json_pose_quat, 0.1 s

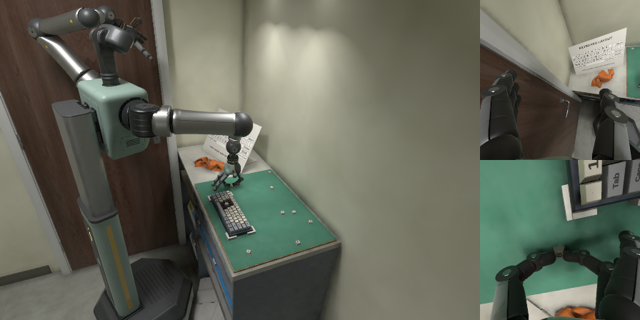R 491 -224 22, -5 1 -100, -89 46 5, 9, tips 0 -15 129, 23 92 137, 0 11 130, -23 94 136. L 328 245 674, 75 15 -64, -17 -89 -41, 126, tips 0 76 145, 23 -74 147, 0 -74 147, -23 -74 147. Base. Camera -322 -1169 871, 59 64 -48, 74 -67 2
{"right": {"position": [0.491, -0.224, 0.022], "rotation": [0.018, 0.518, -0.855, -0.018], "gripper": 0.009, "thumb": [0.000, -0.015, 0.129], "index": [0.023, 0.092, 0.137], "middle": [0.000, 0.011, 0.130], "ring": [-0.023, 0.094, 0.136]}, "left": {"position": [0.328, 0.245, 0.674], "rotation": [0.160, -0.891, 0.166, -0.392], "gripper": 0.126, "thumb": [0.000, 0.076, 0.145], "index": [0.023, -0.074, 0.147], "middle": [0.000, -0.074, 0.147], "ring": [-0.023, -0.074, 0.147]}, "base": [0.000, 0.000, 0.000]}

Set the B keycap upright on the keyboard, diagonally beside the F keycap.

{"right": {"position": [0.492, -0.225, 0.026], "gripper": 0.000, "thumb": [0.000, -0.013, 0.128], "index": [0.023, 0.091, 0.138], "middle": [0.000, 0.008, 0.129], "ring": [-0.023, 0.091, 0.137]}, "left": {"rotation": [0.159, -0.891, 0.165, -0.392]}}
